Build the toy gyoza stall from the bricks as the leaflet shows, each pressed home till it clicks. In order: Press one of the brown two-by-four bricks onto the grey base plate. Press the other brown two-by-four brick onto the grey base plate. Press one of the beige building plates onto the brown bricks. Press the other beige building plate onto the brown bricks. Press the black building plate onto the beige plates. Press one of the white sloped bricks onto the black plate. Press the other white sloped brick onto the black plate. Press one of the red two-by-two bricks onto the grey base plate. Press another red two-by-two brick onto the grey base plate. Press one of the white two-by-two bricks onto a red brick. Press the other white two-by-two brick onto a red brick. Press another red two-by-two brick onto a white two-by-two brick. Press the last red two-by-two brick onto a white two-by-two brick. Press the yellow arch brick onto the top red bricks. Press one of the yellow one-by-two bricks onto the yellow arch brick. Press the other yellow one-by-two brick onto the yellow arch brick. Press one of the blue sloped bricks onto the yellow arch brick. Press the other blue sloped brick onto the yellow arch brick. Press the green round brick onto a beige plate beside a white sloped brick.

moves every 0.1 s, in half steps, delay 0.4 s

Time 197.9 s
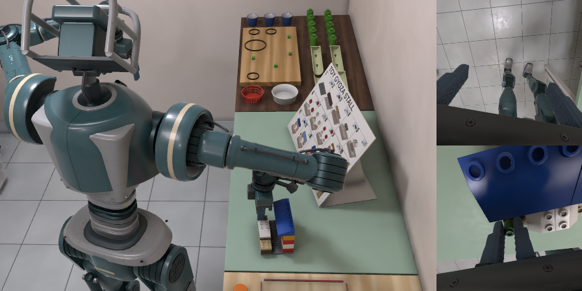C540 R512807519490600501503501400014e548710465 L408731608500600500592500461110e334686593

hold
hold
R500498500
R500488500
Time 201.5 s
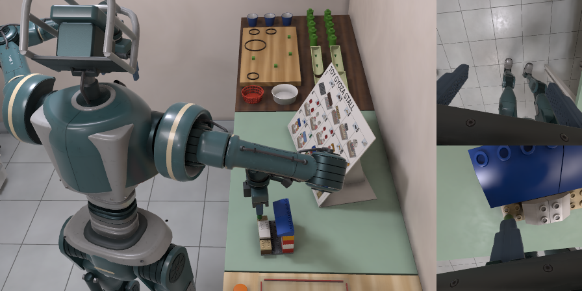C540 R511803519500600501503501400000e548710465 L407731608500600500592499461110e334686593

R500492500
R499490499
hold
hold
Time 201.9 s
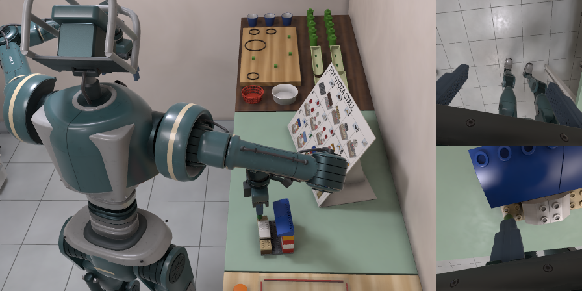C540 R511803519500600500503500400000e548710465 L408731608500600500592500461110e334686593

hold
R501482501
R500460500
R499448501
R500450500
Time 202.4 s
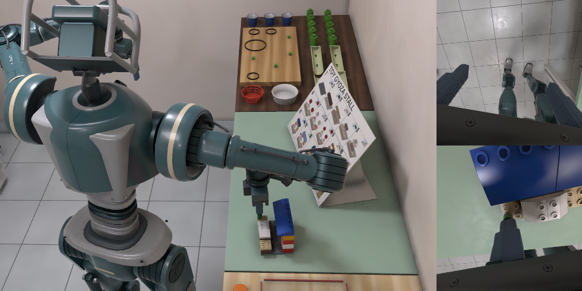C540 R511801519500600500503500400000e548709464 L408731608500600500592500461110e334686593

R500470500
hold
R500500500
hold
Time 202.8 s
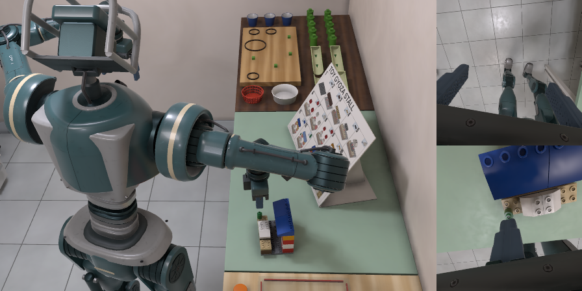C540 R511794519500600500503500400000e548706462 L408731608500600500592500461110e334686593

R499496501500500500540
R493476513500500500540
R484452526500502500540
R470438547500502500540
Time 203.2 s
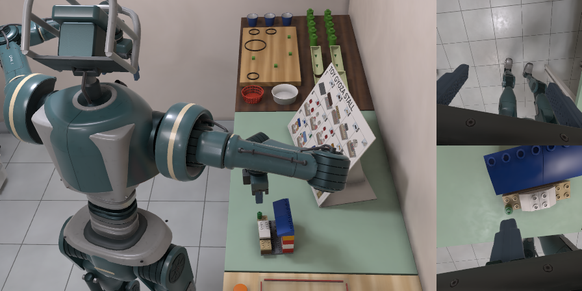C540 R511790519500600500503500400000e548704461 L408731608500600500592500461110e334686593

R460434565500500500540e509518571
R459440570500498500540e509514582
R463448563500500500540
R470460547500500500540
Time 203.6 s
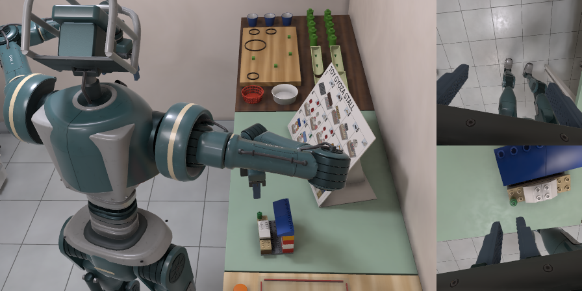C540 R509783523500600500502500400025e548705462 L408731608500600500592500461110e334686593

R479472533500500500540
R488486519500500500540
R496496507500500500535
hold
